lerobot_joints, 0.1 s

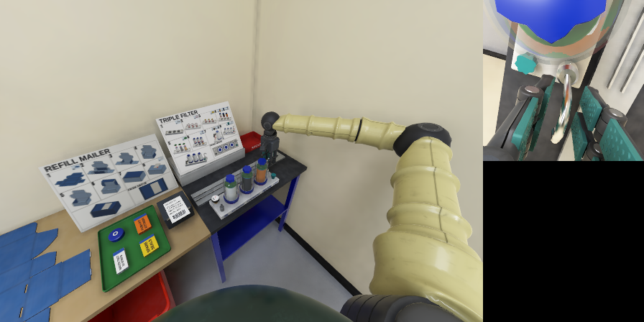R joints 102 58 73 103 90 85 -67, 749 -362 919, 3 -9 -100, 93 37 0, 30. Torso joints 605. Base. Head -16 39. Camera 133 -25 1465, 75 -22 -63, -28 -96 0
{"j1.pos": 102.3, "j2.pos": 57.9, "j3.pos": 73.4, "j4.pos": 102.9, "j5.pos": 89.8, "j6.pos": 84.9, "j7.pos": -67.4, "grip.pos": 27, "t1.pos": 604.7, "forward.pos": 0.0, "left.pos": 0.0, "turn_left.pos": 0.0, "pan.pos": -16.4, "tilt.pos": 38.9}

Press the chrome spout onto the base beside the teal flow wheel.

{"j1.pos": 102.4, "j2.pos": 57.9, "j3.pos": 73.4, "j4.pos": 102.9, "j5.pos": 89.8, "j6.pos": 84.9, "j7.pos": -67.4, "grip.pos": 27, "t1.pos": 604.7, "forward.pos": 0.0, "left.pos": 0.0, "turn_left.pos": 0.0, "pan.pos": -16.4, "tilt.pos": 38.9}
